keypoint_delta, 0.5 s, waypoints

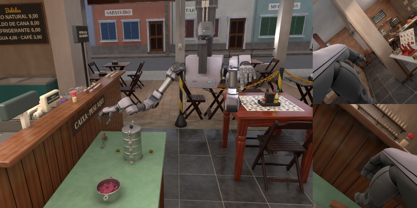R -406 635 1540, -40 92 -1, -92 -40 -2, 38, tips 15 20 124, 23 73 125, 5 74 125, -11 40 66, -27 38 59. L 475 303 1229, -15 82 -55, 26 57 78, 96, tips 15 12 123, 26 -105 124, 5 -106 125, -16 -106 122, -40 -102 103. Base. Camera 1601, -1 31 95, 100 3 0

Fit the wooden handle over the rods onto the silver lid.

R484584518491498499500499497t500501500i500500500m500500500r500500500l500500500 L500500500501500500501500500 B500500500
